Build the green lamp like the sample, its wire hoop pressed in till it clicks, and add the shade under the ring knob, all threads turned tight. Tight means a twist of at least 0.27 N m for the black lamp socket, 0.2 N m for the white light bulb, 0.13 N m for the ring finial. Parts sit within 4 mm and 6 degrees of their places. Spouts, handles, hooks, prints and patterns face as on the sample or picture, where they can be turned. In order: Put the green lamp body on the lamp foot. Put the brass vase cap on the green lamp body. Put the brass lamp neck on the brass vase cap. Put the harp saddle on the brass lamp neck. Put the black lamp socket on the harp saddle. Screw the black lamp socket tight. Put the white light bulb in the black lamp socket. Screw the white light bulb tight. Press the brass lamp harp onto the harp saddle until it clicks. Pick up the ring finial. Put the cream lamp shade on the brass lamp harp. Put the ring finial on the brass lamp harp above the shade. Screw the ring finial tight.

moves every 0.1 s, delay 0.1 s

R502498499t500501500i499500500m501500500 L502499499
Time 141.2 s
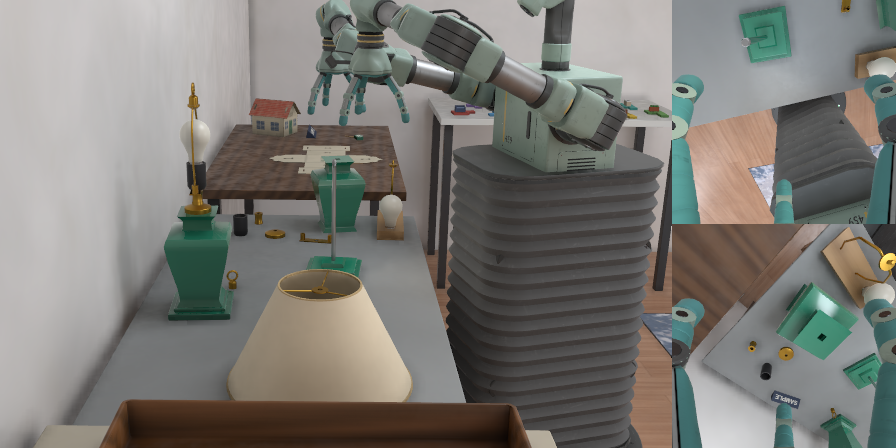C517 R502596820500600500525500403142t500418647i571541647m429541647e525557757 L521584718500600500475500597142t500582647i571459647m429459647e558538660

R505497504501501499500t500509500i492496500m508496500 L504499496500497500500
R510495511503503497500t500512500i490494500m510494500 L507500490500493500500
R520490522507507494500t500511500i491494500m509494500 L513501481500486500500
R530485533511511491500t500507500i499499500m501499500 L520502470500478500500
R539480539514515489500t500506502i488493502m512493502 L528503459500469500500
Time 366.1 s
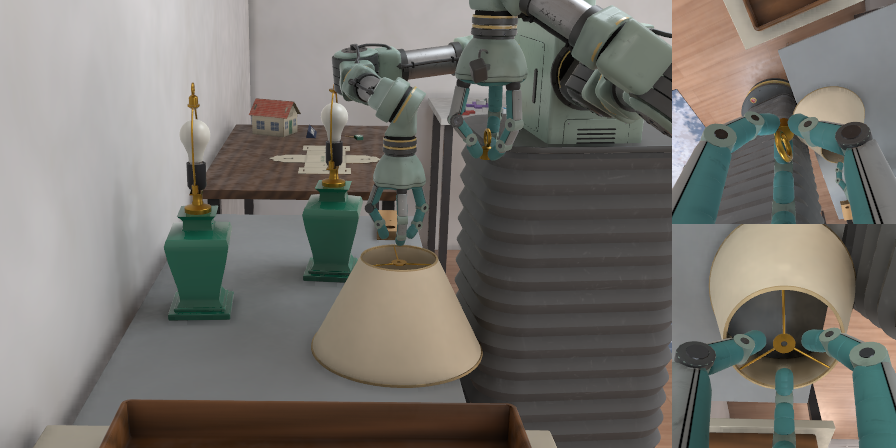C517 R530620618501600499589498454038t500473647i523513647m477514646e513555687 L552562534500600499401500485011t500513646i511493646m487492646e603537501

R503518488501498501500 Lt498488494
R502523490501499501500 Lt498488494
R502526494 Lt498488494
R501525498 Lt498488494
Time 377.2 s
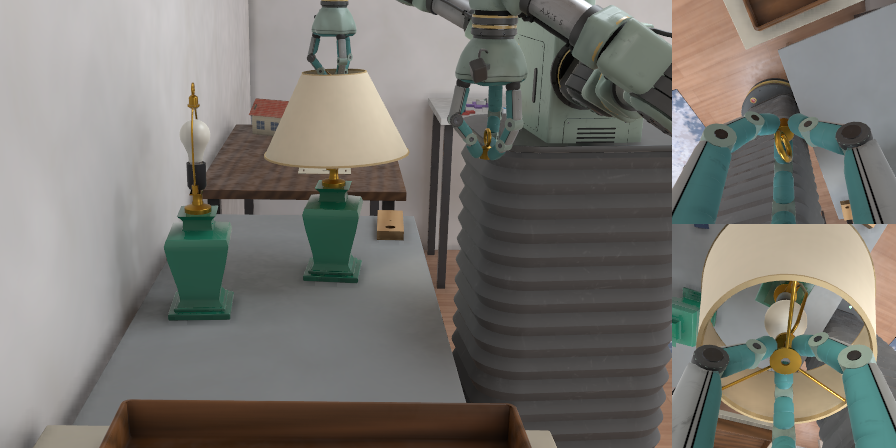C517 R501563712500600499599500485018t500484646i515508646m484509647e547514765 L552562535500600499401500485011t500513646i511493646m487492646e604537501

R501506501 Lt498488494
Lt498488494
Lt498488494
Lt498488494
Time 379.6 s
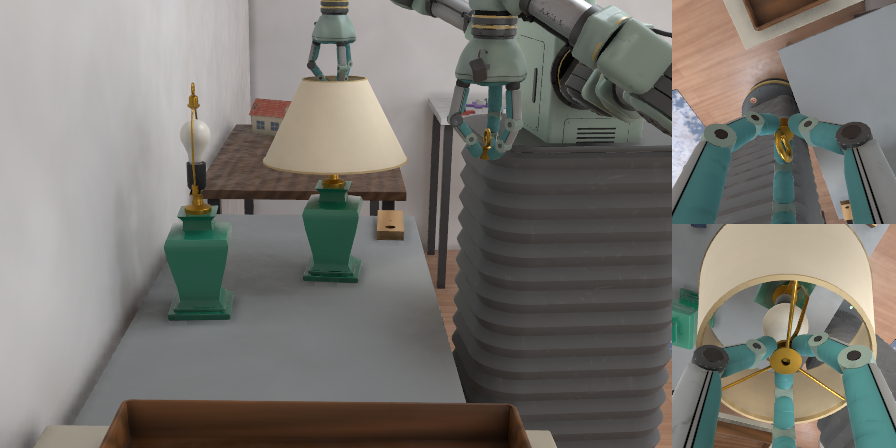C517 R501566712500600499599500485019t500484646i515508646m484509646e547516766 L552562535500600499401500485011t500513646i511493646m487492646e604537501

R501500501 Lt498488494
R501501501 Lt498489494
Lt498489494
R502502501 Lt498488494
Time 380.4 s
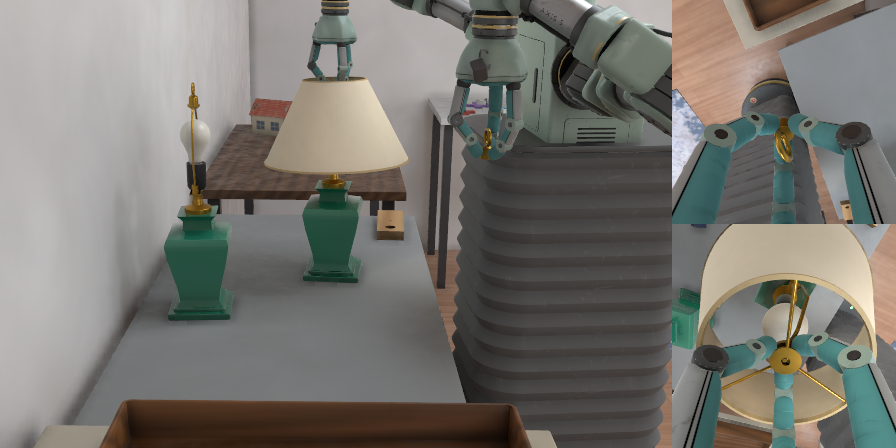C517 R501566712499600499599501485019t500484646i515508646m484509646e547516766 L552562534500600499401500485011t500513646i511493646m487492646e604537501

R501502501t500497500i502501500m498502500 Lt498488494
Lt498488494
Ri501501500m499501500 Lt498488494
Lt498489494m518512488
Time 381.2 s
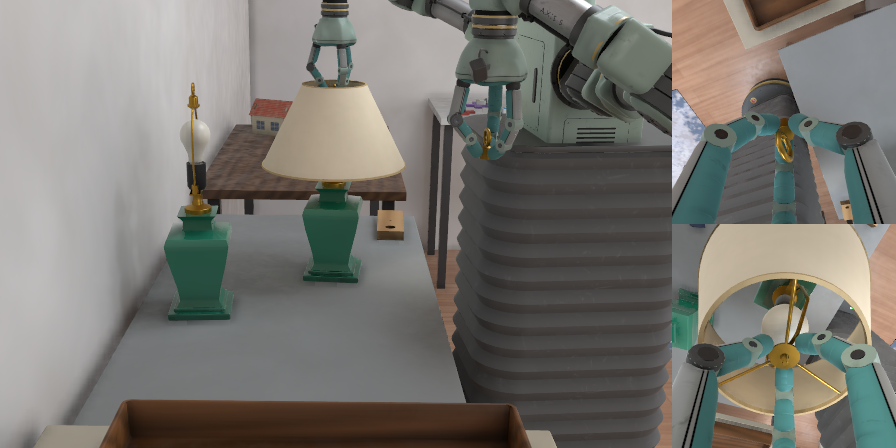C517 R501567712500600499599500485025t500481646i518510647m481511647e547517766 L552562535500600499401500485011t500513646i510493646m487493646e604537501

Lt498488494
R501500501 Lt498488494
Lt498488494
Rm501499500 Lt498488494
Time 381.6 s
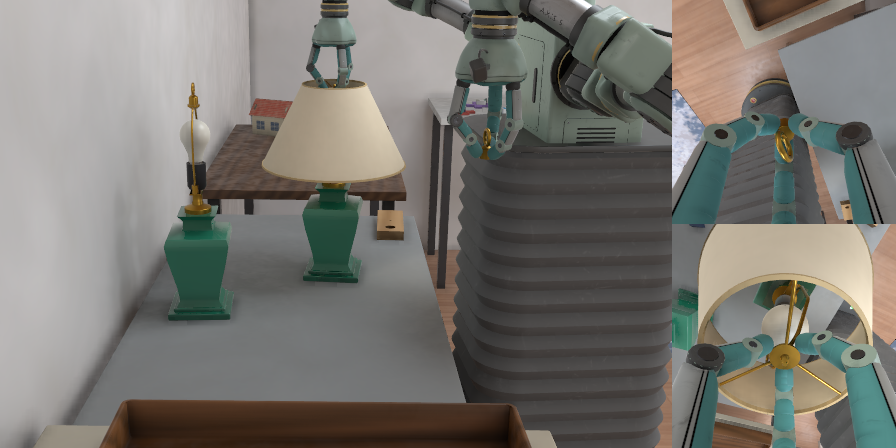C517 R501568712500600499599500485025t500481646i518510647m481511647e546517766 L552562535500600499401500485011t500513646i510493646m487493646e604537501

Lt498488494
Lt498488494
Lt498488494
Lt498488494
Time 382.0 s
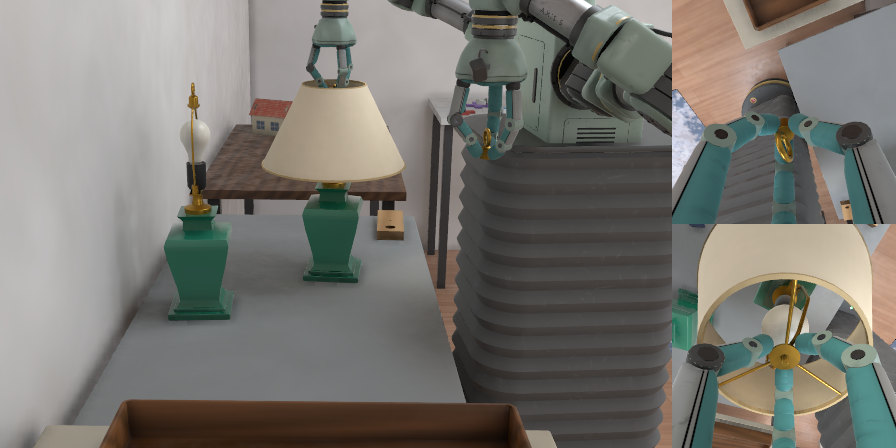C517 R501568712500600499599500485025t500481646i518510647m482511647e546517766 L552562535500600499401500485011t500513646i510493646m487493646e604537501

Rm500500499 Lt498488494
Rt500499500i501500499m499500499 Lt498488494
Rt500492500i507504499m493504499 Lt498488494
Rt500492500i508505500m492504500 Lt498488494
Ri505504500m495503500 Lt498488494
Ri502502501m499501501 Lt498488494
Rt500499500 Lt498488494
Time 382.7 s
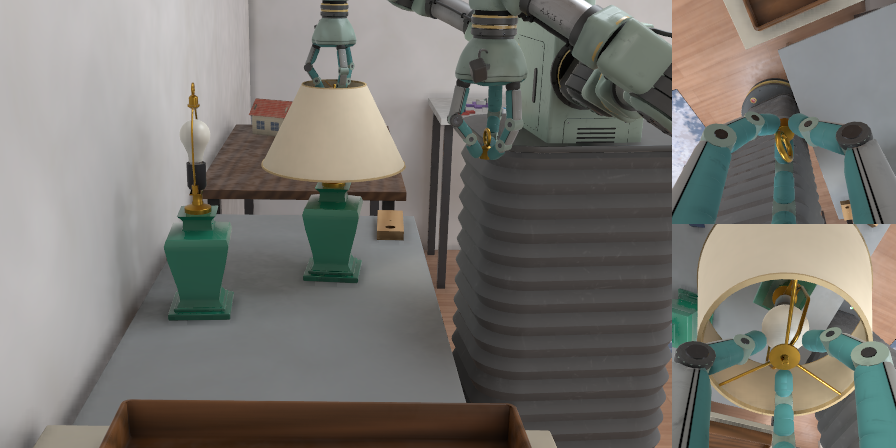C517 R501568712500600499599500485040t500473646i524514646m475514646e546517766 L552562535500600499401500485011t500513646i510493646m487493646e604537501

Lt498488494
Lt498488494
Lt498488494
Lt498488494
Lt498488494
Lt498488494
Lt498488494
R501496501 Lt498488494
R502490501 Lt498488494m519510488
R504481504t500494500i505503500m495503500 Lt498488494
R513473512t500492500i507504500m493504500 Lt498488494
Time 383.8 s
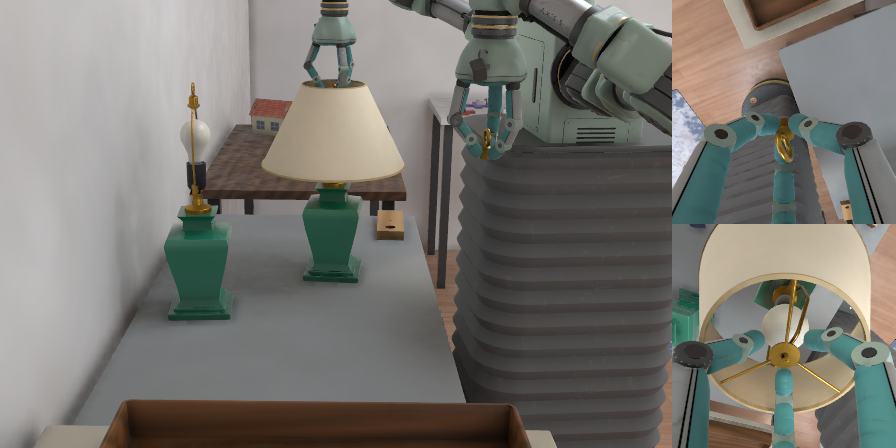C517 R501566712500600499599500485041t500472646i525514647m476514647e547516766 L552562535500600499401500485011t500513646i511493646m487492646e604537501

R523469523i506503500 Lt498488494m519511488
R535473535 Lt498488494
R544482545 Lt498488494
R549494550 Lt498488494
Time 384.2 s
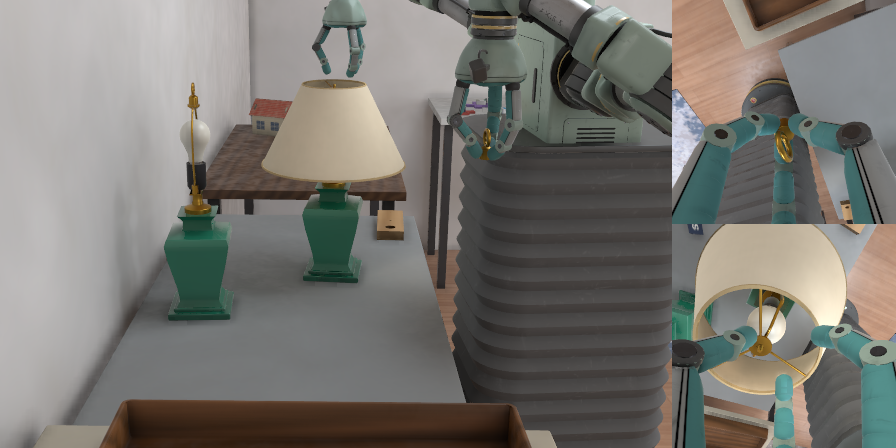C517 R509557719499600499599500485056t500464646i531518647m469518647e553513770 L552562534500600499401500485011t500513646i511493646m487492646e604537501

R550503552 Lt498488494
R550510552501500499500 Lt498488494
R548512550 Lt498488494
R545512546 Lt498488494
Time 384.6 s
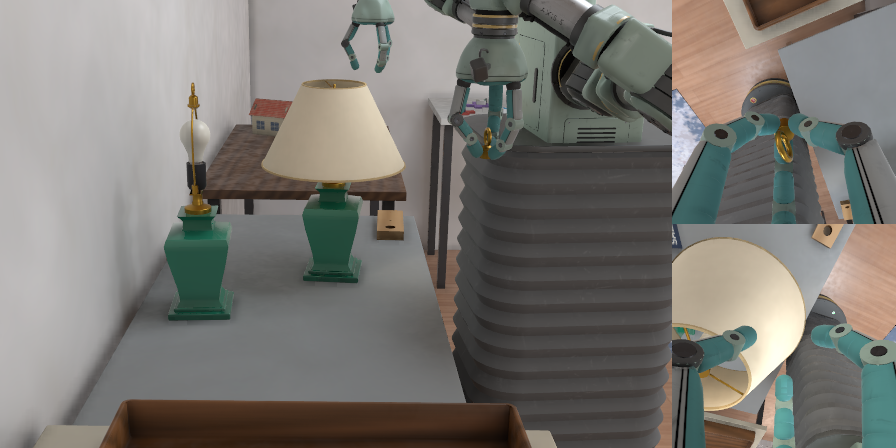C517 R525558736499600499599501485056t500464646i531518647m469518647e571520782 L552562535500600499401500485011t500513646i511493646m487492646e604537501

R539510539 Lt498488494
R530508529 Lt498488494
R520505520 Lt498488494
R511502510 Lt498488494
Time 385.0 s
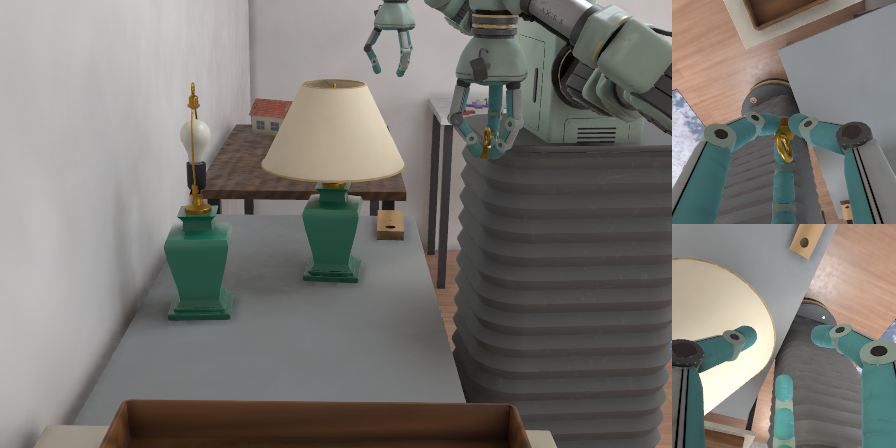C517 R537562749500600499599500485056t500464646i531518647m469518647e585532789 L553562535500600499401500485011t500513646i511493646m487492646e603537501

Lt498488494
Lt498488494
Lt498488494
Lt498488494
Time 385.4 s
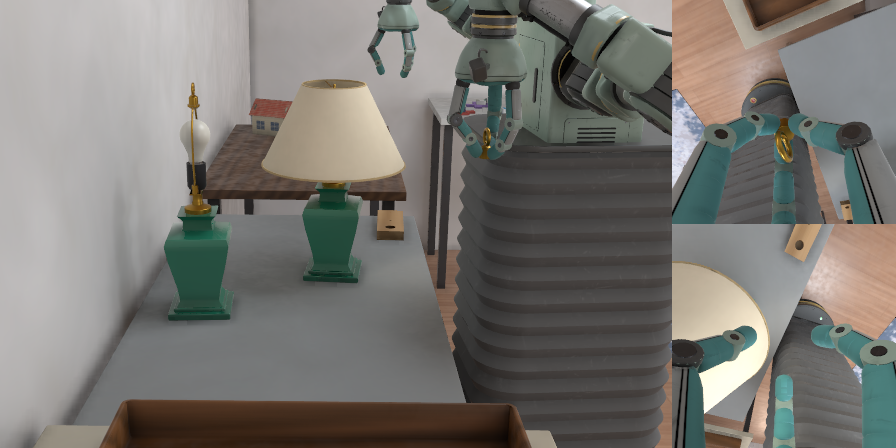C517 R539562750500600500599500485056t500464646i531518647m469518647e587535790 L552562535500600499401500485011t500513646i511493646m487492646e603537501

Lt498488494
Lt498488494 B500495493
Lt498488494 B499484478
Lt498488494 B497470459
Lt498488494 B496460445
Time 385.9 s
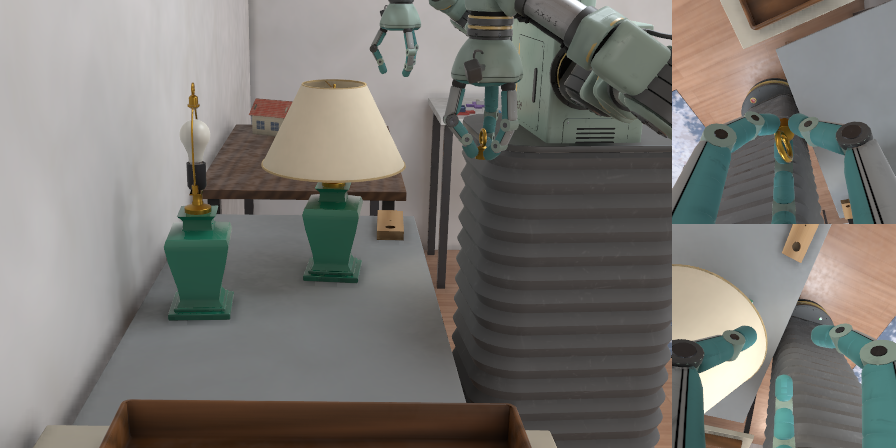C517 R541562752500600501598500483056t500464646i531518647m469518647e591535793 L550563537500600500401500487011t500513646i511493646m487492646e600537504

Lt498488494 B495454437
Lt498488494 B496455438
Lt498488494 B496461447
Lt498488494 B498473463
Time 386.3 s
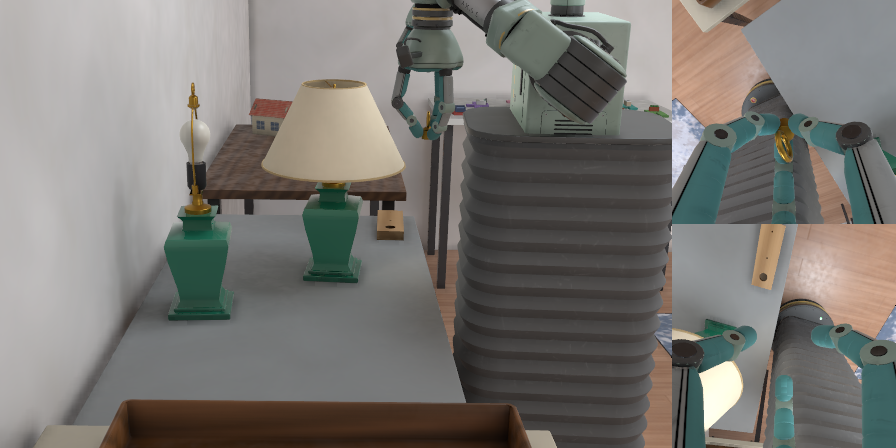C517 R560563784500600499594500466056t500464646i531518647m469518647e616535812 L534561570500600498400500504011t500513646i511493646m487492646e577537526

Lt498488494
Lt498488494
Lt498488494
Lt498488494
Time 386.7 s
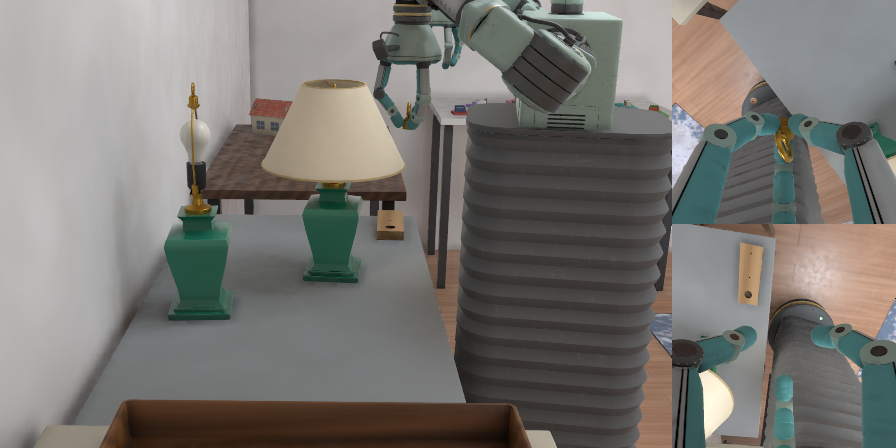C517 R571562794500600500592500461056t500464646i531518647m469518647e626534819 L530562582499600499401500510011t500513646i511493646m487492646e571538535

Lt498488494
Lt498488494
Lt498488494
Lt498488494
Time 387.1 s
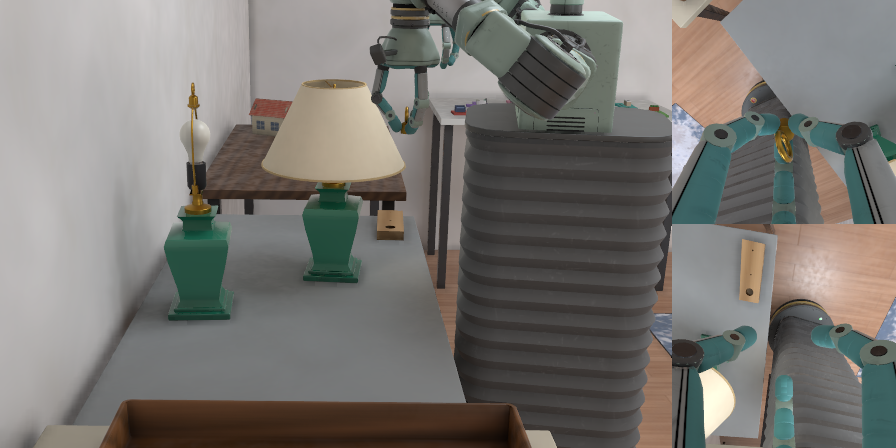C517 R569562792500600500592500461056t500464646i531518647m469518647e627535819 L529562580500600499401500510011t500513646i511493646m487492646e570537535

Lt498488494
Lt498488494
Lt498488494
Lt498488494
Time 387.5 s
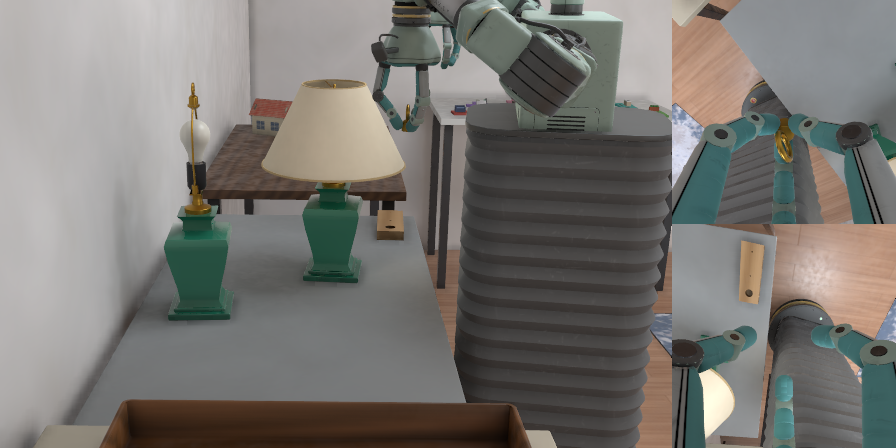C517 R570562793500600500592500461056t500464646i531518647m469518647e627535819 L529562581500600499401500510011t500513646i511493646m487492646e570537536

Lt498488494
L501498502t498488494
L500498508500498500500t498488494
L498498516500497500500t498488494
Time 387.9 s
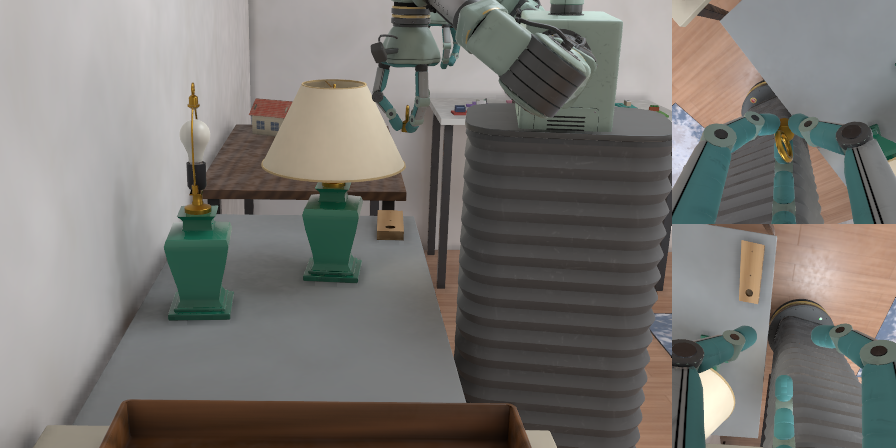C517 R570562793500600500592500461056t500464646i531518647m469518647e627535819 L529562580500600499400500510011t500513646i511493646m487492646e570537535

L494497531500493500500t498488494e475487511
L491496545500491500500t498488494e462485518
L488494558500488500500t498488494
L487494567501486500500t498488494
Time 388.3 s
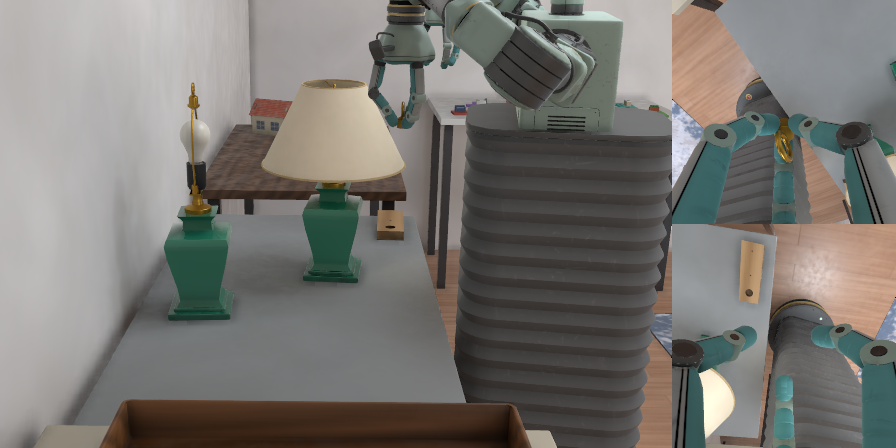C517 R570562792500600500592500461056t500464646i531518647m469518647e627535819 L527561589500600499400500504011t500513646i511493646m487492646e564534538

L487494571501485500500t498488494
L486495572501484500500t498488494e438488548
L487495571501484500500t498488494e441489553
L486494570501484500500t498488494
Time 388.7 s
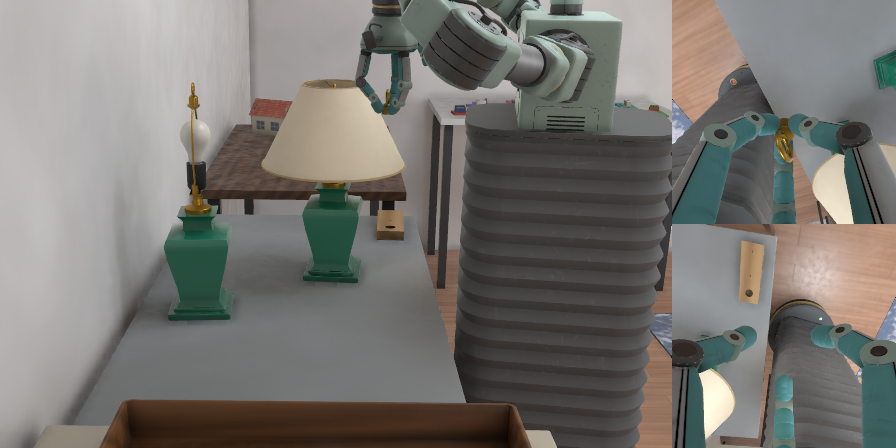C517 R569562793500600500592500461056t500464646i531518647m469518647e627535819 L523560611500600499401500488011t500513646i511493646m487492646e543530552

L487494571501484500500t498488494
L486494571501484500500t498488494
L486494571501484501500t498488494e461489565
L486494571501485501500t498488494
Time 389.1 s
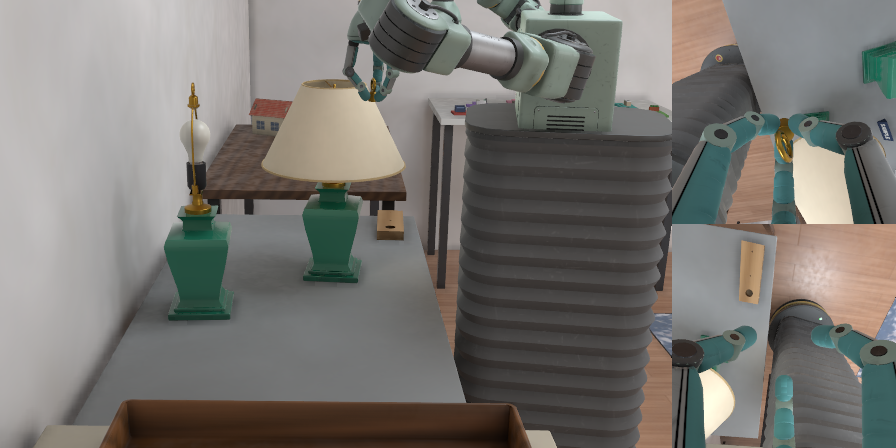C517 R570562793500600500592500461056t500464646i531518647m469518647e627535819 L518558635501600499404500470011t500513646i511493646m487492646e526526571

L486494570501485501500t498488494
L486494570501485500500t498488494
L486495570501484500500t498488494
L486495570501484500500t498488494
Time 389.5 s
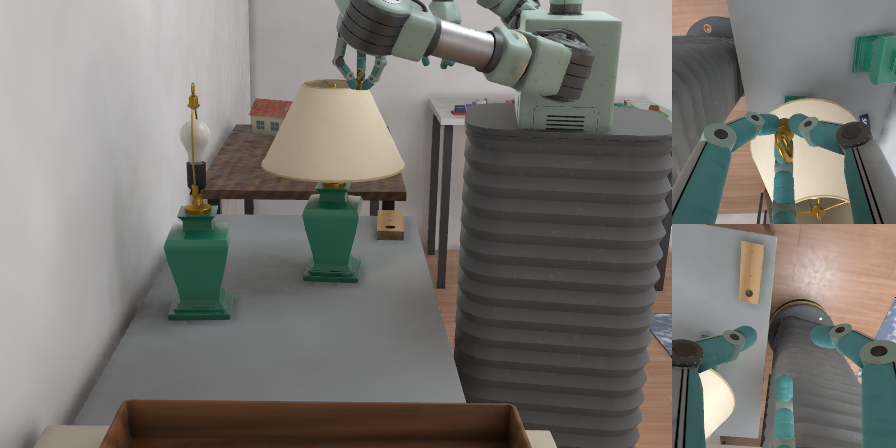C517 R570562793500600500592500461056t500464646i531518647m469518647e627535819 L513557659500600499411500454011t500513646i511493646m487492646e516523594

L486495569501485500500t498488494
L486494569501485501500t498488494
L486496569501485501500t498488494
L487499568500485501500t498488494e503500572
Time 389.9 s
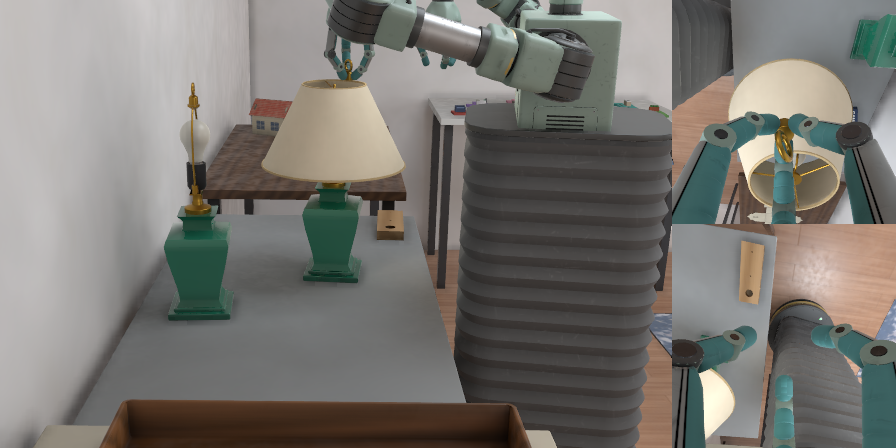C517 R570562793500600500592500461056t500464646i531518647m469518647e627535819 L508555682501600500421501439011t500513646i511493646m487492646e512520617

L488505563500486501500t498488494e505505568
L489509556501488501500t498488494m520511487e507508560
L492510543501490501500t498488494
L494508529501493500500t498488494
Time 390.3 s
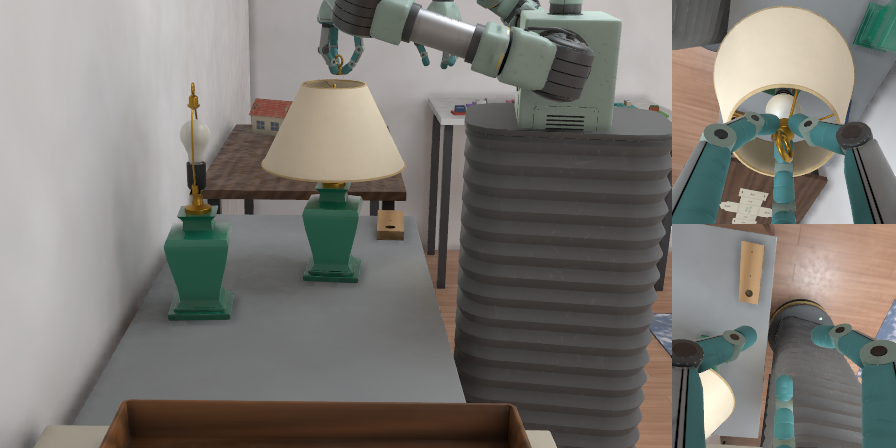C517 R570562793500600500592500461056t500464646i531518647m469518647e627535819 L503556705501600499431500427011t500513646i511493646m487492646e514520639

L497504515t498488494
Lt498488494
Lt498488494
Lt498488494i484507491
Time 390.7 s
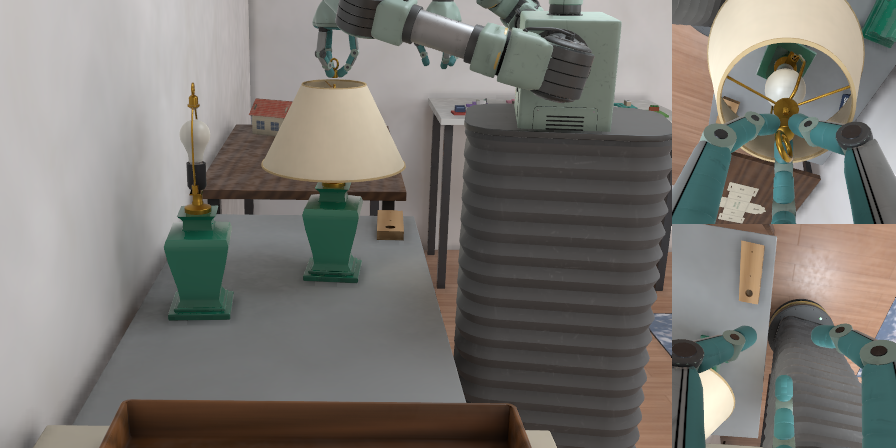C517 R570562793500600500592500461056t500464646i531518647m469518647e627535819 L502559713501600500436500423011t500513646i511493646m487492646e515522647

Lt498488494
Lt498488494
Lt498488494i484506491
Lt498488494
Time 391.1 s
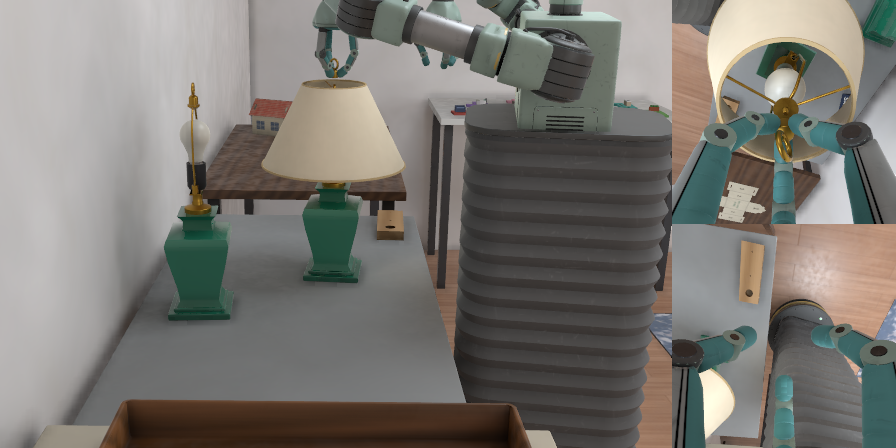C517 R570562793500600500592500461056t500464646i531518647m469518647e627535819 L502559713501600500436500423011t500513646i511494646m487492645e515522647

L502499497t498488494
Lt498488494
Lt498488494
Lt498488494
L501498498t498488494
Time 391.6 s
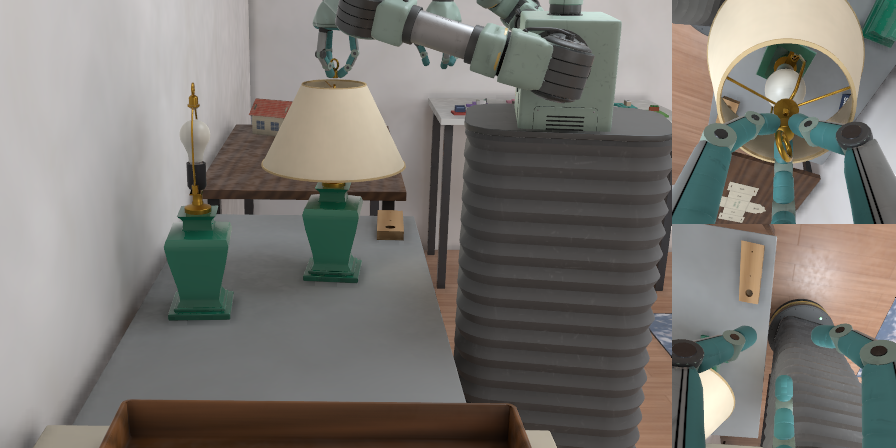C517 R570562793500600500592500461056t500464646i531518647m469518647e627535819 L502559712501600500436500423011t500513646i511494646m487492645e515522646

Lt498488494
Lt498488494
L501499498500498500500t498488494
L502500497500496500500t498488494
L502501496499494500500t498488494
L502502495499493500500t498488494e500498500
L501502495499494500500t498488494m519511488e500498500
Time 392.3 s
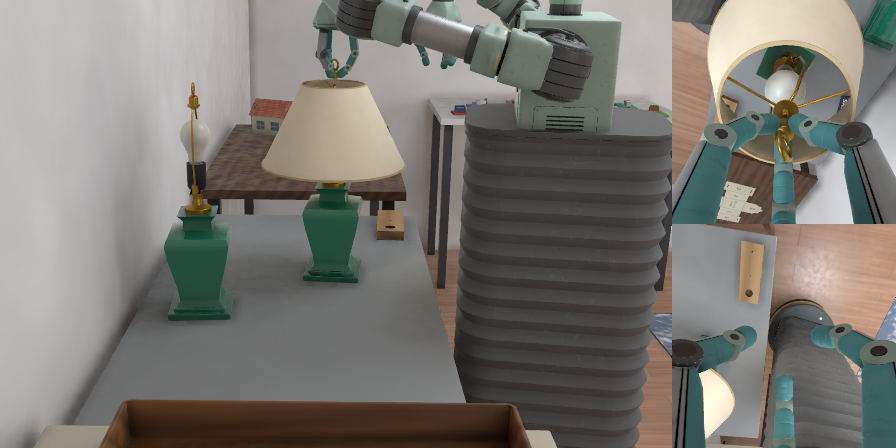C517 R570562793500600500592500461056t500464646i531518647m469518647e627535819 L502559712501600500439500421011t500513646i511494646m487492645e515522646

L501503496t498488494e500499499
L501504498t498488494i483505491
L501505499t498488494
L501505499t498488494
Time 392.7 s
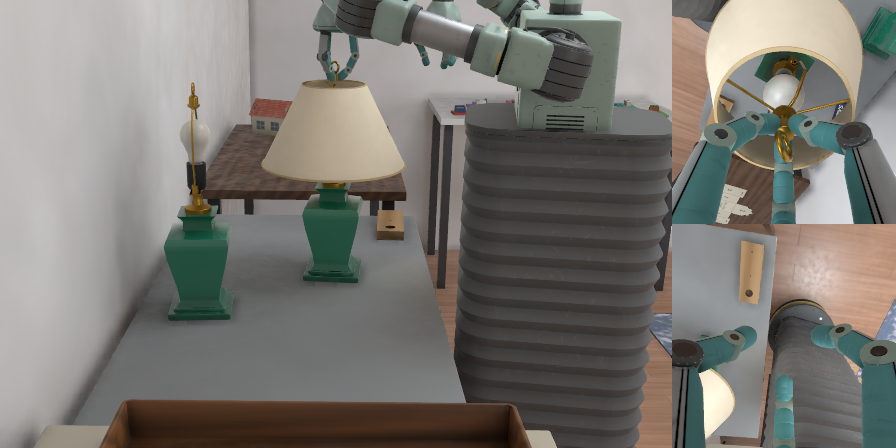C517 R570562793500600500592500461056t500464646i531518647m469518647e627535819 L502560711501600499443500418011t500513646i511494646m487492645e515522645

L502505499t498488494
L502504498t498488494
L502503498t498488494
L501503498t498488494
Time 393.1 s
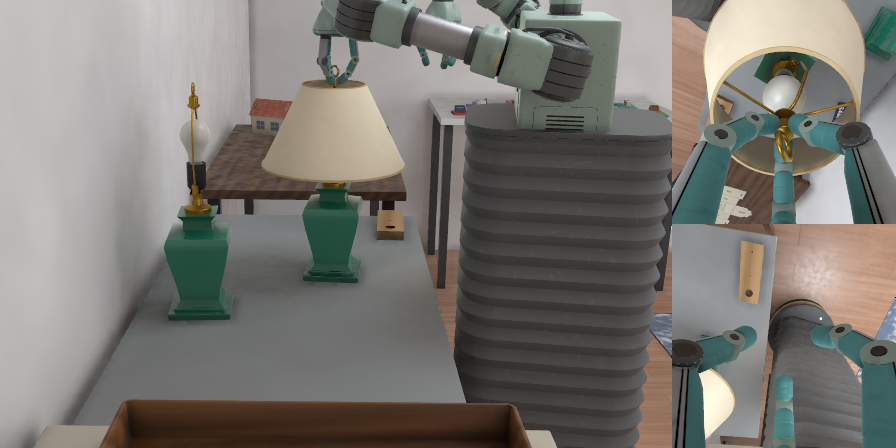C517 R570562793500600500592500461056t500464646i531518647m469518647e627535819 L502562711501600499443499418011t500513646i511493646m487492646e514523645

Lt498488494
L501502499t498488494
L501501499t498488494
Lt498488494
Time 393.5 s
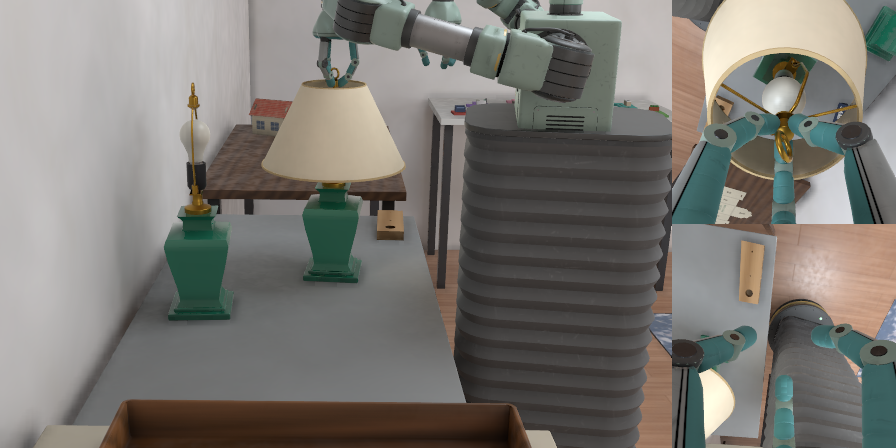C517 R570562793500600500592500461056t500464646i531518647m469518647e627535819 L502564711501600499443500418011t500513646i511493646m487492646e514524645

Lt498488494
L501501498t498488494
Lt498488494
Lt498488494
L501499499t498488494i484506491
Lt498488494
Lt498488494
Lt498488494
Lt498488494
Lt498488494
L501499498500502500500t498488494
L501499498501506501500t498488494
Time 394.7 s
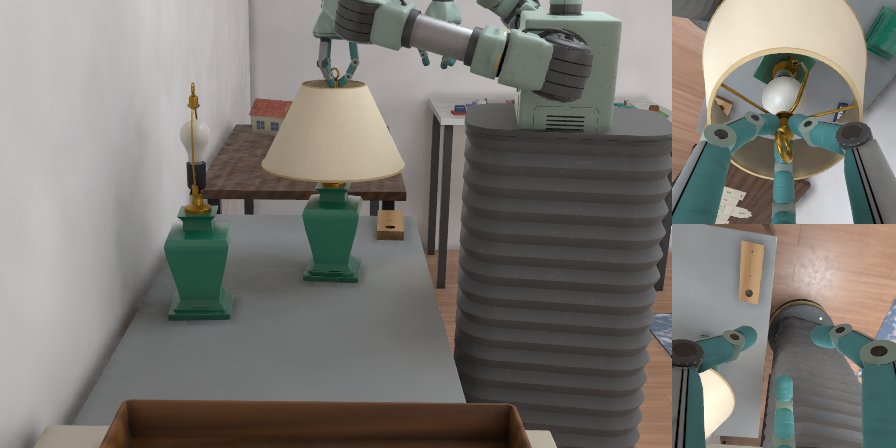C517 R570562793500600500592500461056t500464646i531518647m469518647e627535819 L502564711501600499443500418011t500513646i511493646m487492646e514524645

L501500498501516501500t498488494
L501500498502531501500t498488494
L501500498501545500500t498488494
L500500498500554500500t498488494
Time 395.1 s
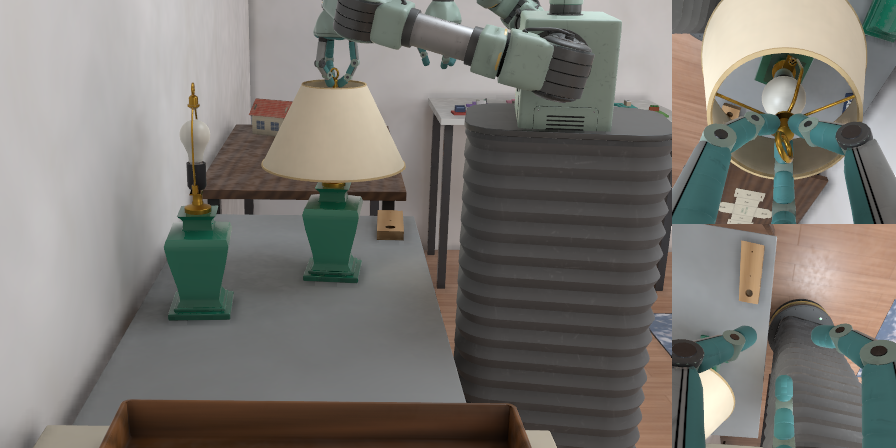C517 R570562793500600500592500461056t500464646i531518647m469518647e627535819 L502564711500600500427500432011t500513646i511493646m487492646e514524644

L500500499500557500500t498488494
L500499499500558500500t498488494
L500500499500558500500t498488494
L501500499500558500500t498488494
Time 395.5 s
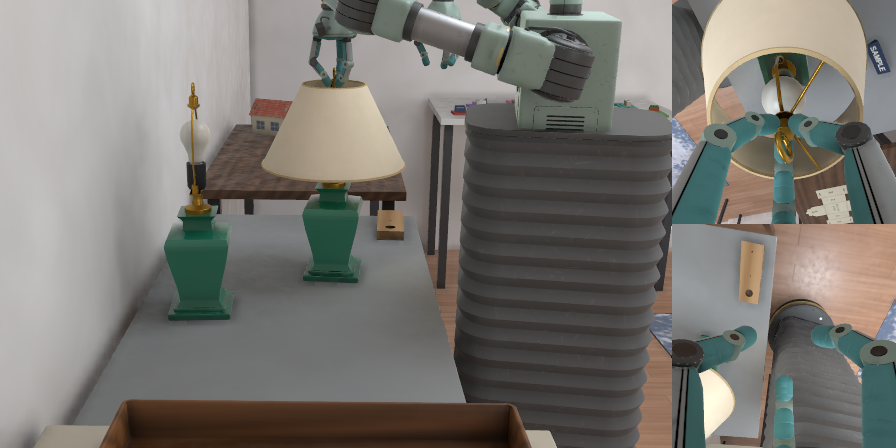C517 R570562793500600500592500461056t500464646i531518647m469518647e627535819 L502564711500600500401500489011t500513646i511493646m487492646e515520643

L501500499500558500500t498488494
L501500499501558500500t498488494
L501500499501558500500t498488494
L501500499500558500500t498488494
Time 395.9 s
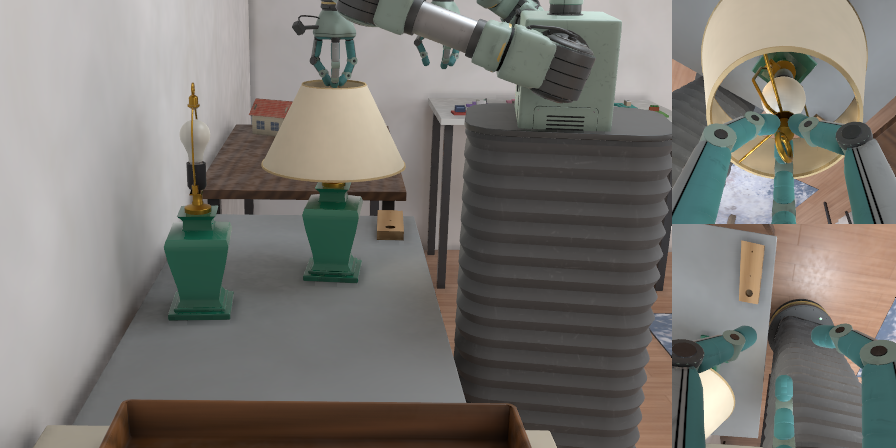C517 R570562793500600500592500461056t500464646i531518647m469518647e627535819 L501564711500600500415500553011t500513646i511493646m487492646e516517643

L501499499500558500500t498488494
L501499500500558500500t498488494m520511487
L502500500500558500500t498488494
L502500499500558500500t498488494
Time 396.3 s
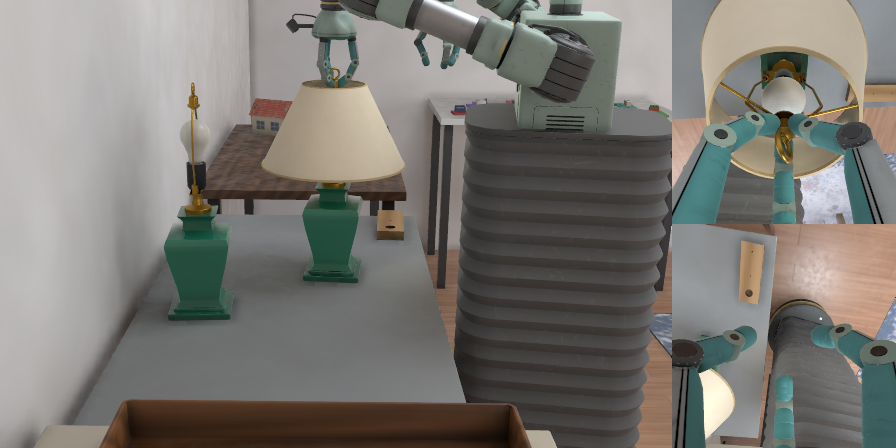C517 R570562793500600500592500461056t500464646i531518647m469518647e627535819 L501564711500600500465500594011t500513646i511493646m487492646e517514643

L502500499500558500500t498488494
L502500499500558500500t498488494
L502500499500558500500t498488494
L502499499500558500500t498488494
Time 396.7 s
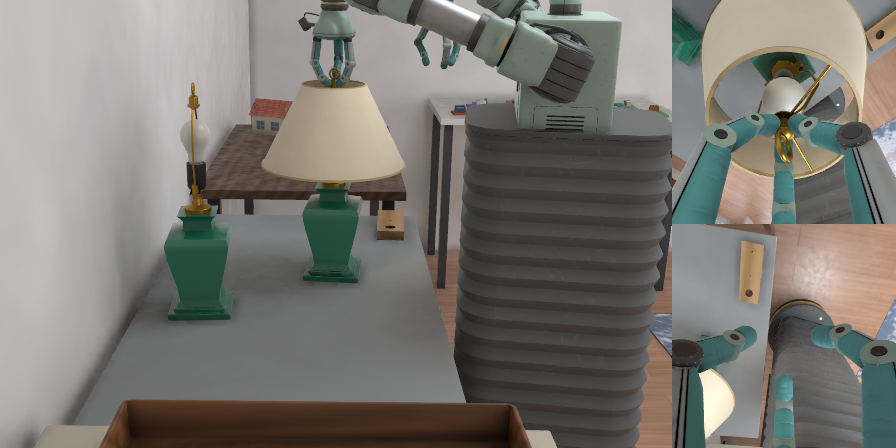C517 R570562793500600500592500461056t500464646i531518647m469518647e627535819 L501564712500600500530500595011t500513646i511493646m487492646e518511643

L502500499500558500500t498488494
L502500499500558500500t498488494
L502500498500558500500t498488494
L502500498500558500500t498488494
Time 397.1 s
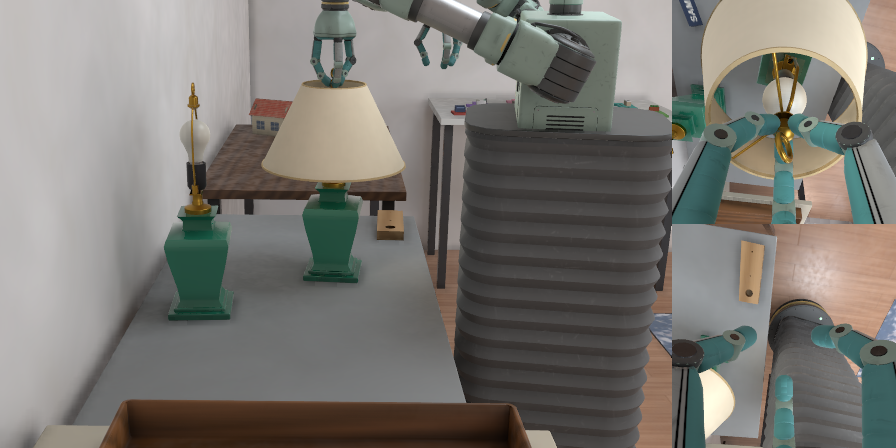C517 R570562793500600500592500461056t500464646i531518647m469518647e627535819 L502564712500600500582500557011t500513646i511493646m487492646e519509643

L502500498500558500500t498488494
L502500498500558500500t498488494
L502500498500557500500t498488494
L502500498500547500500t498488494
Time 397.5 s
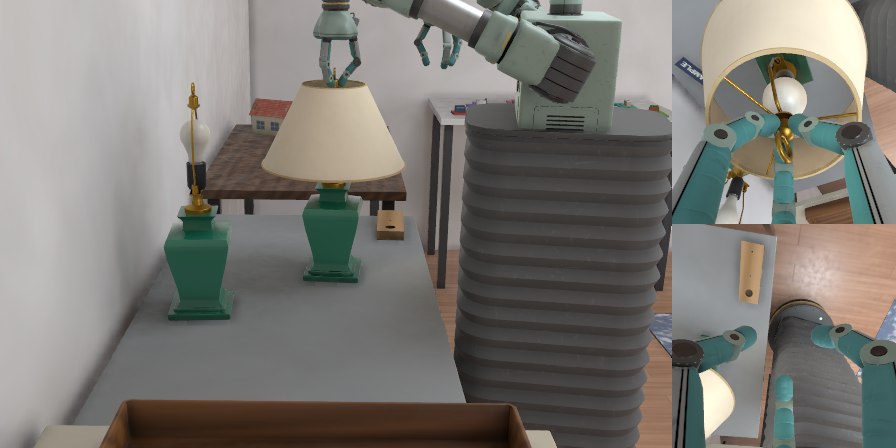C517 R570562793500600500592500461056t500464646i531518647m469518647e627535819 L502564712500600500600500495011t500513646i511493646m487492646e519508643

L501500498500530500500t498488494
Lt498488494
Lt498488494
Lt498488494
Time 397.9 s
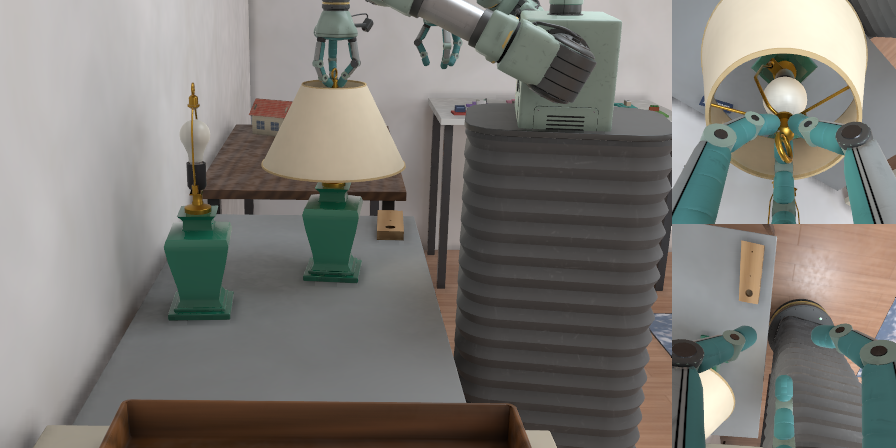C517 R570562793500600500592500461056t500464646i531518647m469518647e627535819 L502564712500600500592500462011t500513646i511493646m487492646e520507643

Lt498488494
Lt499491496i488505494m515508491
Lt500497498i496502498m505503497
L501499498500498500500t500501500i501500500m499500500
L501498498499496500500t500502500i502499500m499499500
L500496497499491500500t500503500i503498500m498499500
L500496497500474500500t500503500m498499500
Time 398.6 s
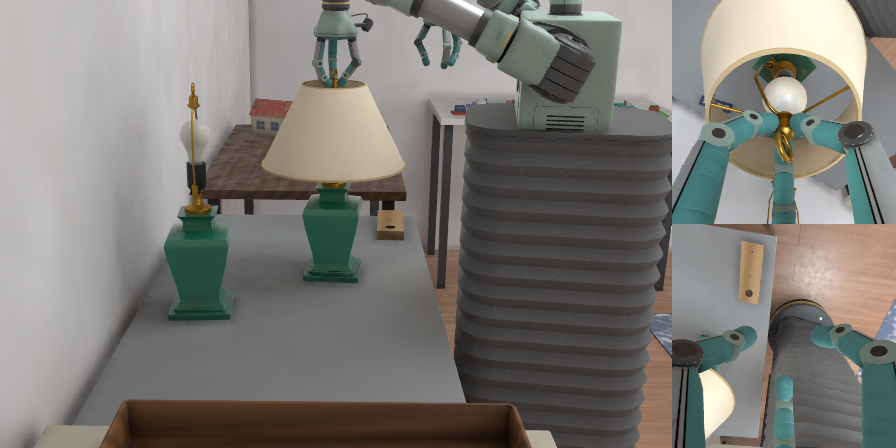C517 R570562793500600500592500461056t500464646i531518647m469518647e627535819 L502564712500600500593500463016t500515646i513493646m485491646e520507643

L500496498500456500500
L501498498501441500500t500501500m501500500
L501499498500435500500m501500500
L502499498500433500500t500501500i502499500m501500500
